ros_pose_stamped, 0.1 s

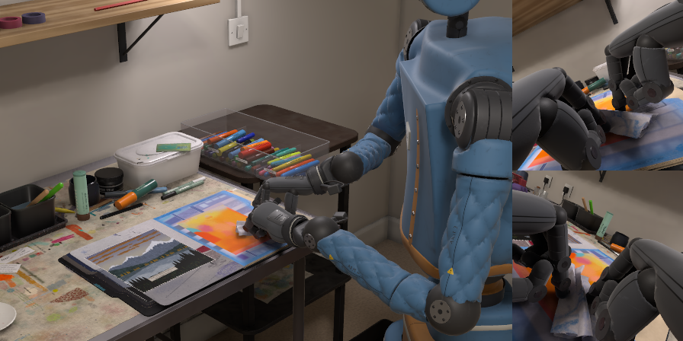R 452 -108 761, 48 16 -86, 87 -24 43, 0, tips 23 44 81, 23 47 124, 6 44 75, -13 40 67. L 454 -56 760, 28 -58 -76, -68 44 -59, 0, tips 24 -44 81, 24 -49 124, 6 -44 75, -13 -40 66. Camera 474 1554 1590, 0 -92 -39, -100 1 -1
right_pose: {position: {x: 0.4520, y: -0.1079, z: 0.7611}, orientation: {x: 0.748, y: 0.610, z: 0.244, w: 0.090}}
right_gripper: {position: 0.0000}
right_thumb: {thumb_x: 0.0231, thumb_y: 0.0438, thumb_z: 0.0807}
right_index: {index_x: 0.0235, index_y: 0.0473, index_z: 0.1239}
right_middle: {middle_x: 0.0056, middle_y: 0.0436, middle_z: 0.0749}
right_ring: {ring_x: -0.0131, ring_y: 0.0403, ring_z: 0.0667}
left_pose: {position: {x: 0.4544, y: -0.0558, z: 0.7600}, orientation: {x: -0.400, y: 0.850, z: -0.344, w: 0.002}}
left_gripper: {position: 0.0000}
left_thumb: {thumb_x: 0.0239, thumb_y: -0.0439, thumb_z: 0.0806}
left_index: {index_x: 0.0236, index_y: -0.0486, index_z: 0.1243}
left_middle: {middle_x: 0.0056, middle_y: -0.0439, middle_z: 0.0748}
left_ring: {ring_x: -0.0131, ring_y: -0.0401, ring_z: 0.0664}

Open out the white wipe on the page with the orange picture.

right_pose: {position: {x: 0.4558, y: -0.1117, z: 0.7594}, orientation: {x: 0.728, y: 0.635, z: 0.247, w: 0.082}}
right_thumb: {thumb_x: 0.0236, thumb_y: 0.0438, thumb_z: 0.0807}
right_index: {index_x: 0.0234, index_y: 0.0468, index_z: 0.1237}
right_middle: {middle_x: 0.0056, middle_y: 0.0435, middle_z: 0.0754}
right_ring: {ring_x: -0.0130, ring_y: 0.0403, ring_z: 0.0666}
left_pose: {position: {x: 0.4483, y: -0.0473, z: 0.7587}, orientation: {x: -0.417, y: 0.841, z: -0.343, w: 0.008}}
left_thumb: {thumb_x: 0.0241, thumb_y: -0.0436, thumb_z: 0.0800}
left_index: {index_x: 0.0235, index_y: -0.0463, index_z: 0.1235}
left_middle: {middle_x: 0.0056, middle_y: -0.0438, middle_z: 0.0751}
left_ring: {ring_x: -0.0130, ring_y: -0.0399, ring_z: 0.0671}
